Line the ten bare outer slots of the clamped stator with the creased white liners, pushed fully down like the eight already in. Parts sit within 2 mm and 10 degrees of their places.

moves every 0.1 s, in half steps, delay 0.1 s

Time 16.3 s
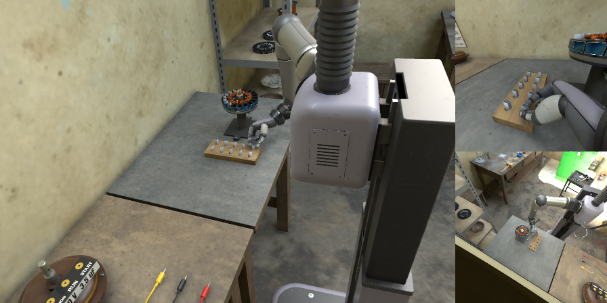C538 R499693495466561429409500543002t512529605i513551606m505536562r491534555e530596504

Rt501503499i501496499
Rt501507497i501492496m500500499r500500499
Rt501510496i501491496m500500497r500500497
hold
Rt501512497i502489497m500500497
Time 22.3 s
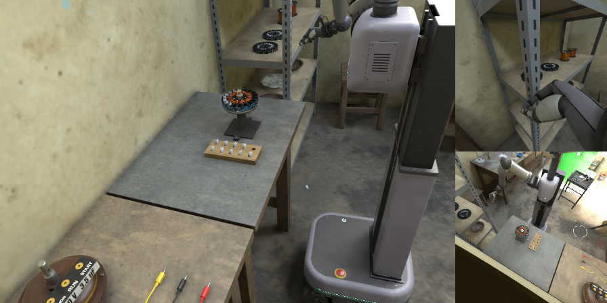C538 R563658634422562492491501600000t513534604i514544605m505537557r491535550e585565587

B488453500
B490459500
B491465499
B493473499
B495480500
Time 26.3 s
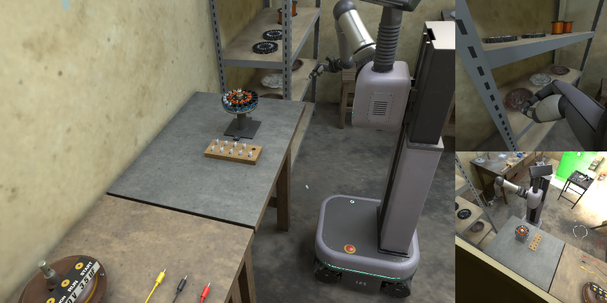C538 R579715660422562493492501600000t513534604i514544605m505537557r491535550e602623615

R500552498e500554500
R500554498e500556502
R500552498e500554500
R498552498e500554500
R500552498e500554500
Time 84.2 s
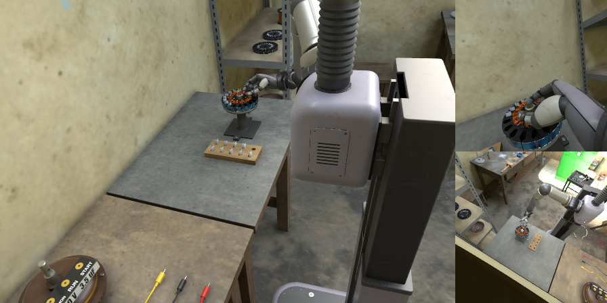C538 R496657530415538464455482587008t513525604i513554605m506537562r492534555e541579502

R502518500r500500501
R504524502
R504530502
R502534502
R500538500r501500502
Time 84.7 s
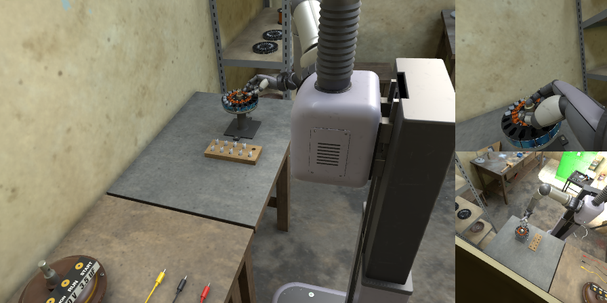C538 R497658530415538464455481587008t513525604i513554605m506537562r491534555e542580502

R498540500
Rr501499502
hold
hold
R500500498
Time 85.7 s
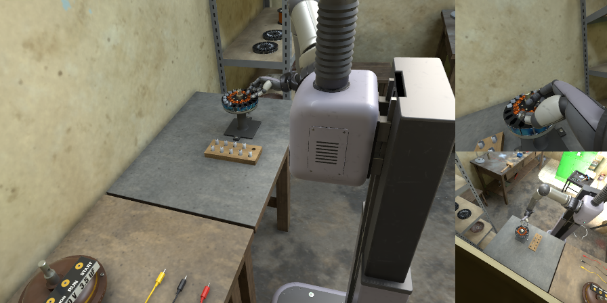C538 R501659526419540458449485585008t513525604i513554605m506537562r492533557e541578502

R517560369505444473500r499500499
R487578373507442473500
R463588385509444475500
R451588403509452477500e477536511
R452584429508462483500
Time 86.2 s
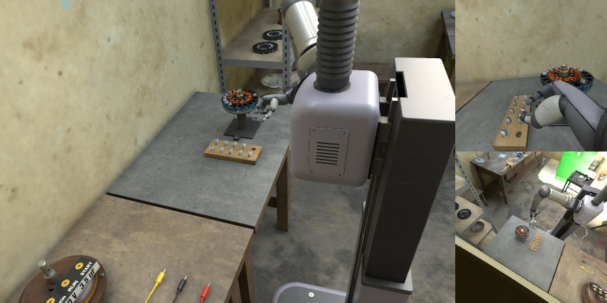C538 R505671500447554435420494560008t513524604i513554605m506537562r491534556e535580502

R461576454509472487500
R475560475505482491500
R485544488
R493524493502496498500
hold
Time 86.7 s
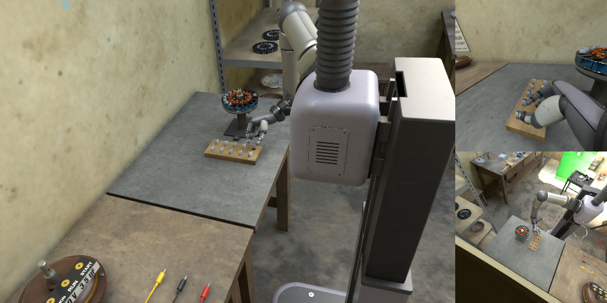C538 R498686490466561428410500543008t513524604i513554605m506537562r491533556e534589504

R498502498
hold
hold
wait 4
R495508491
R490518485
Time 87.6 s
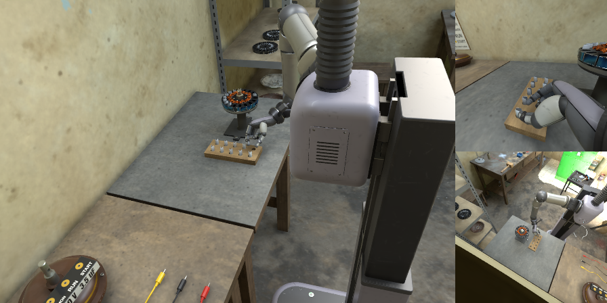C538 R498688490466561429409500542008t513525604i513554605m506537562r491533556e534590505

R488524479
R490524481
R492518483
R495514489
hold
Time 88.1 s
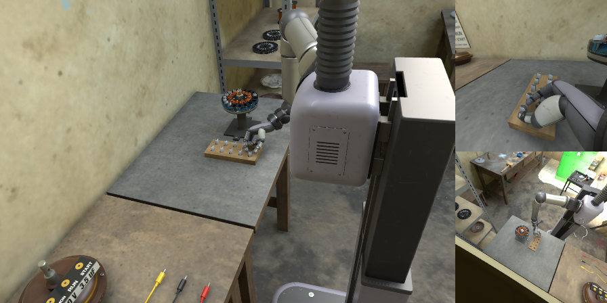C538 R496692487466561429409500542008t513524604i513554605m506537562r491533556e535594505

hold
hold
Rt500504500i501497500
Ri501496500
Rt500504500
Rt500504500i500496500
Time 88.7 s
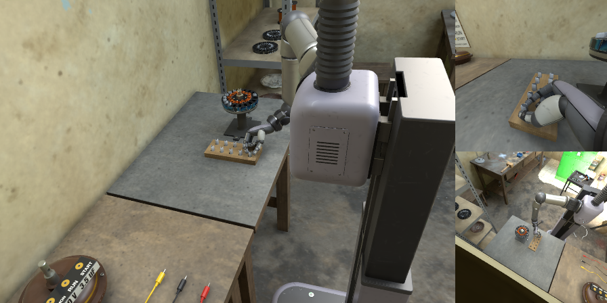C538 R496693486466561429409500542004t513527604i513551605m506537562r491533556e536595506

Rt500504500i500496500
Rt500501500i500498500
Rt500504499i500496499r500500499
Rt500508497i501492497m500500497r500500497
hold
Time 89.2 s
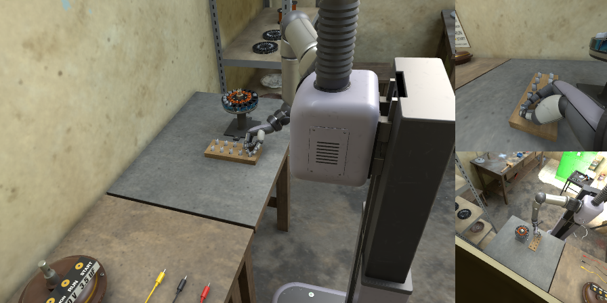C538 R496693486466561429409500542001t513529605i513549606m506537562r491533556e536595506

Rt501509497i502491497
Rm500500497r500500498
Rr500500498
Ri501492497m500500497r500500498
Rm500500497r500500498
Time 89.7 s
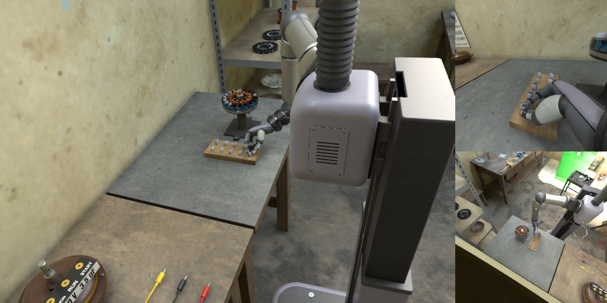C538 R495693486466561429409500542000t513530604i514548605m506537558r491534552e536595506

hold
R500488496m500500498r500501498
R500470498
R508442503m500501498r500501498e482444486
R524412515e475418475
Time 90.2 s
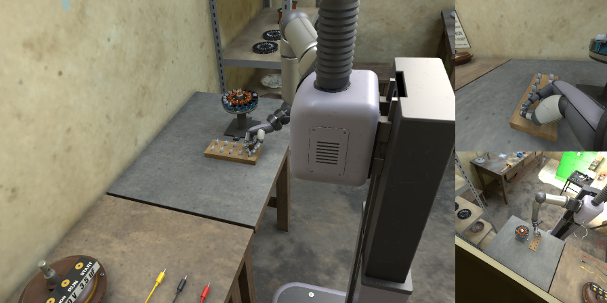C538 R496691486466561429409500542000t513530604i514548605m506537554r491534549e535593505

R544394535500510500500e480404468
R563390555500530498500r500501499e494406464
R568400569500554498500
R563414575500576500500
R551430579498590500500
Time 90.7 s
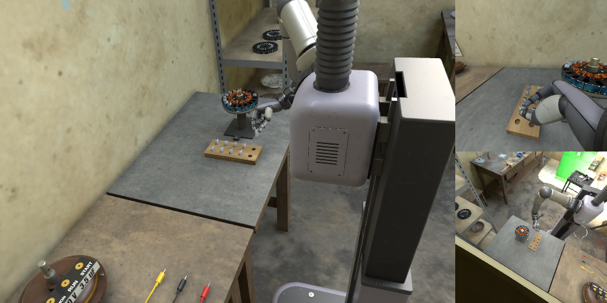C538 R504672494458562434416501554000t513530604i514548605m506538553r491536547e532575499

R539442580498596500500
R525450582498600500500
R514456585500600500500e486454465
R500462585500596500500e474458463
R487470584500588500500e470464465
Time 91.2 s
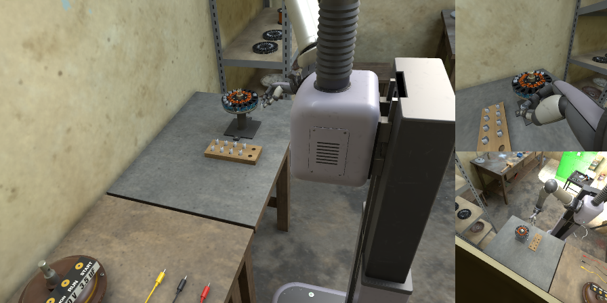C538 R511660513426562474468501595000t513530604i514548605m506538553r491536547e534564493

R476482575500576500500
R469492566500562500500
R472504552500544500500
R478514535500528500500
R486514518
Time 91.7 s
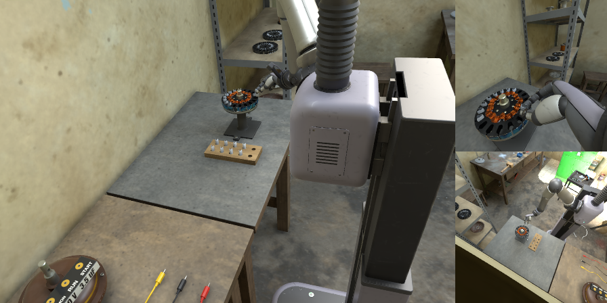C538 R507656529423562514519501598000t513530604i514548605m506538553r491536547e528559488

R495510507500506500500
hold
R500500498
hold
hold
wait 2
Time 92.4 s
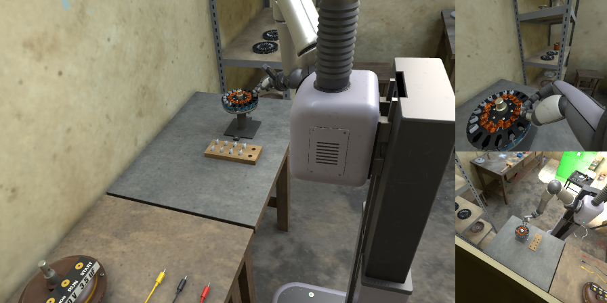C538 R505658532424562519525502597000t513530604i514548605m506538553r491536547e527561489

hold
R498502498
R498506498t503509498r500501500
R498508498
R500508498
R500506498
R500506498t500509497
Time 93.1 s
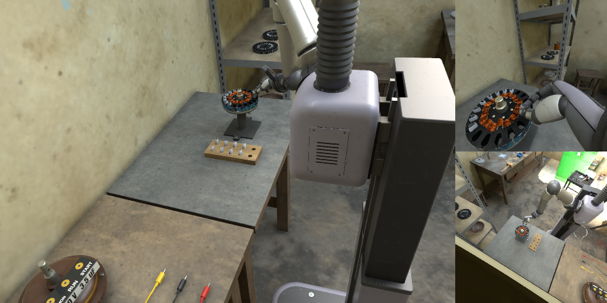C538 R505660532423562518525502597000t515530605i514548605m506538553r491537547e527562490

R500504498
R500504498
hold
hold
hold
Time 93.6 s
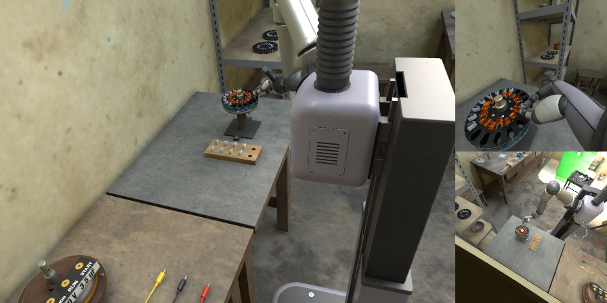C538 R505661532423562519525502597000t515531604i514549605m506538553r491537547e527563491

R500500498
R500496498t499507497
R500492498
R498488498
R498488498
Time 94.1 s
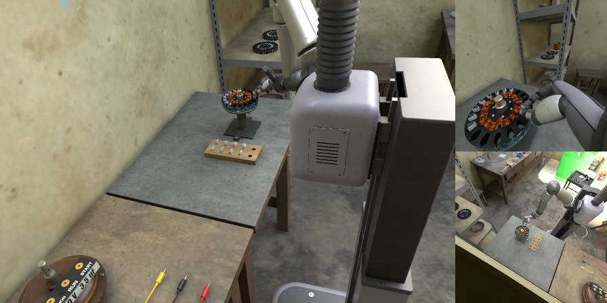C538 R505660532424562518525502597000t514531604i514549605m506538553r491537547e527563490

R500490498
R500492498
hold
hold
hold
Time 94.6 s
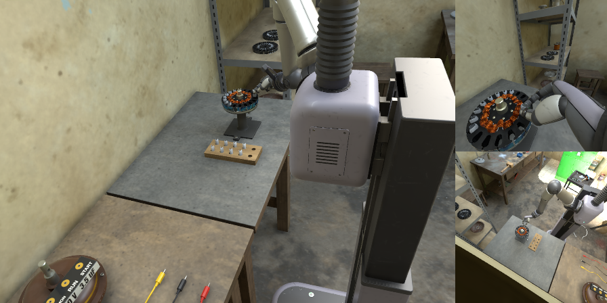C538 R505659532424562518525502597000t514531604i514548605m506538553r491537547e527561489

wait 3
R500502496504500500500
R502506496508500497500
R502508496
R500508498
R500506498
R500506498
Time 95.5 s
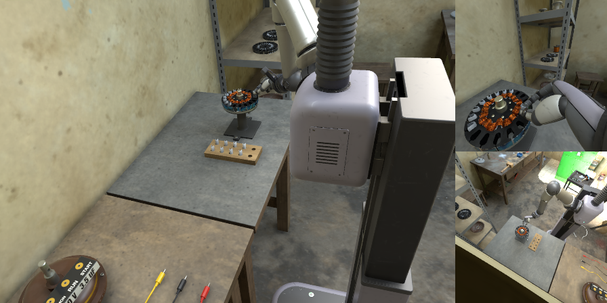C538 R505660532424562520525498597000t514531604i514548605m506538553r491537547e527563490

R500504498
R500504498
hold
hold
hold
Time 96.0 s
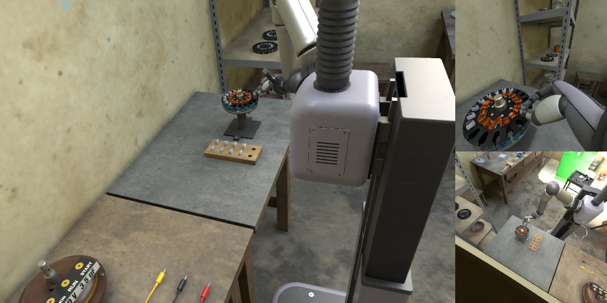C538 R505661532424562521525498597000t514531604i514548605m506538553r491537547e527564491

R498502498
hold
hold
R498502498t499505499i500493498
Rt500502500i500498500
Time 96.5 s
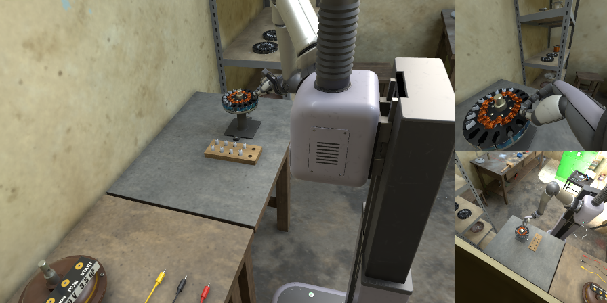C538 R505661532424562521525498597000t514531604i514548605m506538553r491537547e527564491

R498498498t500499500i500501500
R498492498t500498500i500502500
R498486498500500502500t500497500i500503500
R496480496502496504500i500503500
R493476495505492506500t500498500m500500502r500499502
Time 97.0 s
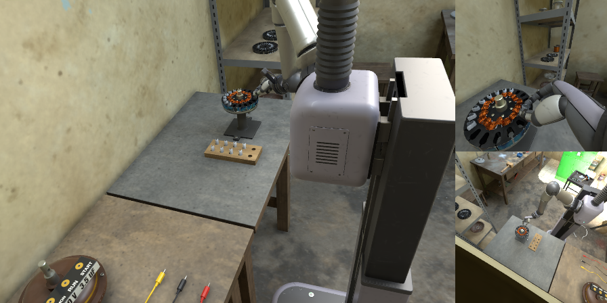C538 R505660532424562520525498597004t514528604i513551605m506538553r491537547e527563491

R489474493507486509500t499498500m500500503r500499504
R483476492510480513500t499498500i499501500m500499503r500499504
R477480491512474517500m499499506r500499504
R473484491514468520500m499500504r500499504
R471490491515464522500t500499500m500501503
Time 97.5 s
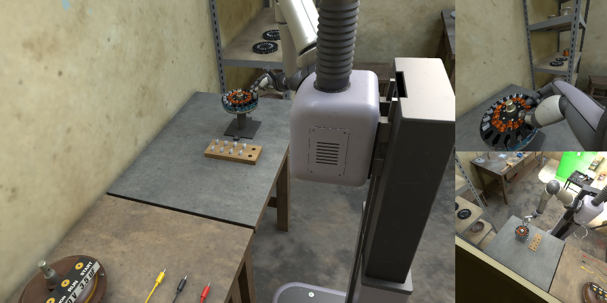C538 R501655530417554514513494599007t513525604i513554605m505537558r491535552e529563491

R471494489515464524500m500500502r500499503
R473498489513466525500m500500502
R475500489511470523500
R483506492508478515500m500500502
R489510495
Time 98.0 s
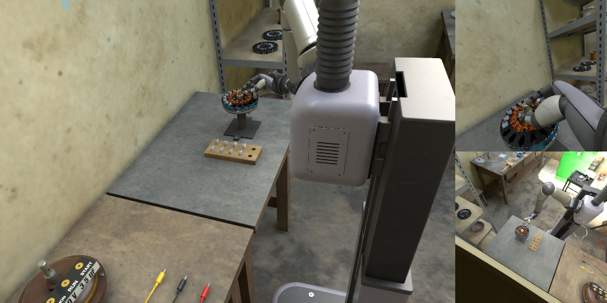C538 R495654528408539497491485598008t513525604i513554605m505537561r491534556e533570497

R496514498
R498516498
R500518498
R500518498
R500522500
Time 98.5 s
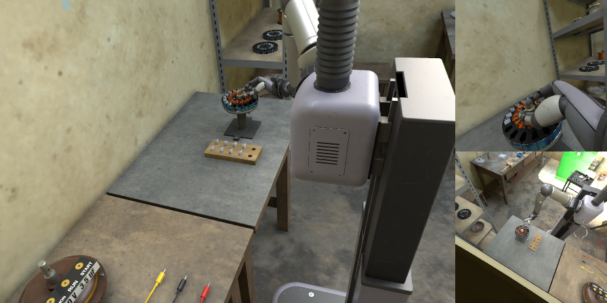C538 R494657528407537495487483598008t513525604i513554605m505537563r491534556e535574499

R500524500r501500500
R500528500
R500532500496502500500
R500530502
R500526500
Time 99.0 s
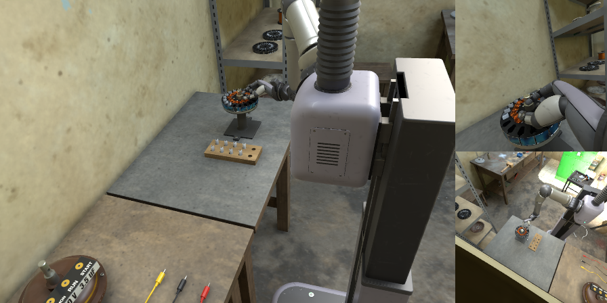C538 R494660528408538495487482598008t513525604i513554605m505537563r492534555e536577501

R500522498
hold
R498520500
hold
hold
R496502500
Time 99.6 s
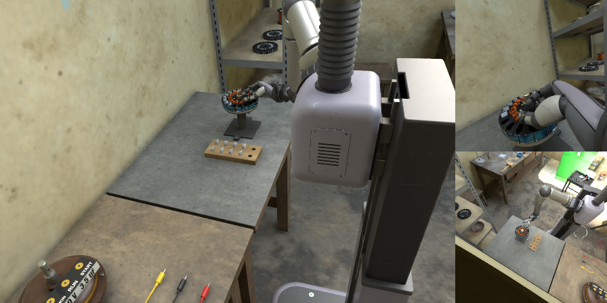C538 R494661528408538496487481597008t513525604i513554605m505537563r491534555e536579501

R490486497492508501500r501500502
R461474490494528497500
R431466480495550493500
R411470464494568485500
R406482452490580481500i500502500r499500499
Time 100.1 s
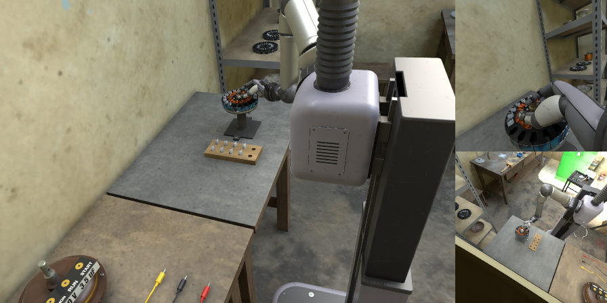C538 R488658528409541511504484599007t513525604i513553605m505537563r492534556e534574499

R413498444483586478500
R424506436481588478500
R441514426478590480500
R458520416476592483500
R480530412472594485500
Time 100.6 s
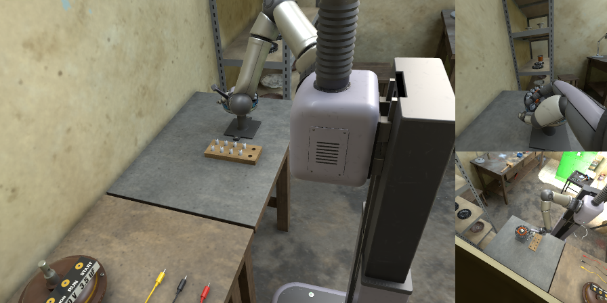C538 R472658518437555554559489580008t513525604i513554605m505537563r491534556e523577497

R498536414471596489500e406546467
R517544422469596491500e419532461
R530548432469596495500e438528467
R542552441472594499500
R548554448472594503500
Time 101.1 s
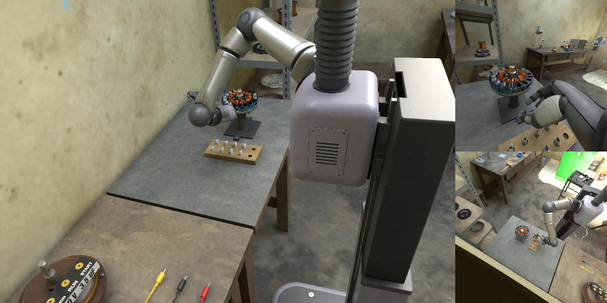C538 R475667503485571568596495526008t513525604i513554605m505537563r491534556e504585491

R551558456475588507500
R550558464479580508500
R543558473483566508500
R534554480487552508500
R522546485491536505500
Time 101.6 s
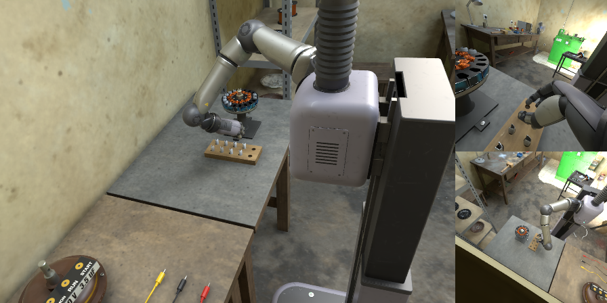C538 R486679495518582555595499470008t513525604i513554605m505537563r491534556e504594493

R515536490494522505500
R509522495
hold
R502502498500500500500
hold
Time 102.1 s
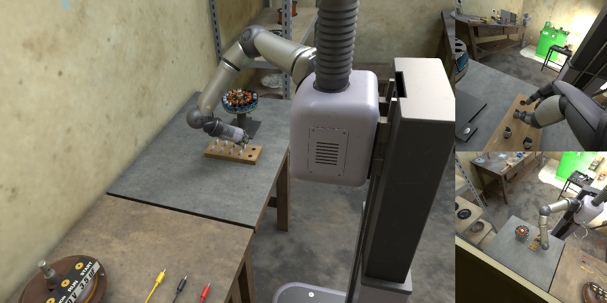C538 R488685493523584549591500458008t513525604i513554605m505537563r491534556e505599495

hold
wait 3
R503514508
R506530515500498500500
R508536519
R508530515
